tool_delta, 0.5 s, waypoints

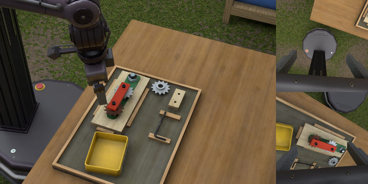R -88 793 793, 5 97 25, -19 -24 95, 110. L -88 642 1199, 0 100 0, -14 0 -99, 110. Camera 956, 1 72 69, 100 -1 0

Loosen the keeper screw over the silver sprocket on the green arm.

R438563539505510432500 L500500500500500500500
